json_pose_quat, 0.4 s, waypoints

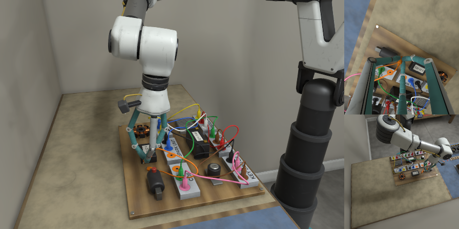R 544 -128 72, 9 -11 -99, -34 -94 7, 5, tips 0 -10 199, 5 4 198, -5 8 198. Base. Camera 785 384 474, -48 -76 -44, -85 53 0
{"arm": {"position": [0.544, -0.128, 0.072], "rotation": [0.048, 0.983, -0.169, 0.056], "gripper": 0.005, "thumb": [0.000, -0.010, 0.199], "index": [0.005, 0.004, 0.198], "middle": [-0.005, 0.008, 0.198]}, "base": [0.000, 0.000, 0.000]}

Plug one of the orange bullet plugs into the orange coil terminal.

{"arm": {"position": [0.543, -0.127, 0.074], "rotation": [0.048, 0.983, -0.169, 0.055], "gripper": 0.000, "thumb": [0.000, 0.003, 0.195], "index": [-0.005, -0.003, 0.193], "middle": [0.006, -0.007, 0.192]}}
